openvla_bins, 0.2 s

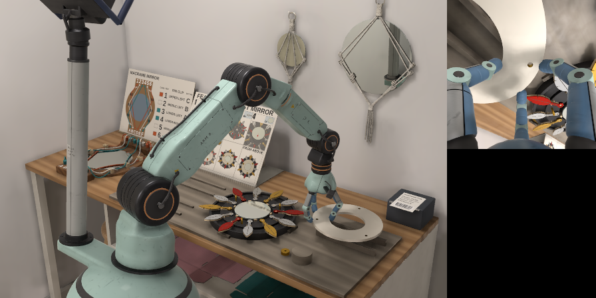R 296 203 1768, 1 92 38, -94 -12 33, 58, tips 0 -39 147, 31 19 146, -31 18 146. Base. Camera 950, -2 -92 -38

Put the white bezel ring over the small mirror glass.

108 114 140 127 148 136 78 128 128 128 128 128 128 128 128 128 128 128 128
